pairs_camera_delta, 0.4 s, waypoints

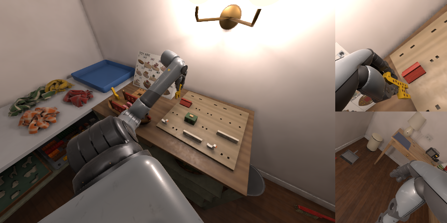R 562 328 62, 0 70 72, 86 36 -35, 96, tips 17 -13 122, 29 106 123, 6 107 125, -18 107 121. L 72 -151 739, -6 75 66, -56 53 -64, 1, tips 16 -36 123, 25 -59 125, 6 -48 121, -14 -43 56. Base. Head 52 46. Camera 613, 0 -70 -72

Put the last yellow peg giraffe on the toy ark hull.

R: position x=+0 y=+0 z=+0 | L: position x=-68 y=-20 z=-2 rotation rx=-0.2 ry=-17.6 rz=-18.0 grip=-1 thumb thumb_x=+4 thumb_y=-16 thumb_z=-6 index index_x=-1 index_y=+13 index_z=-5 middle middle_x=+0 middle_y=+0 middle_z=+0 ring ring_x=+0 ring_y=+0 ring_z=+0 | base forward=+0 left=+0 turn_left=+0.0
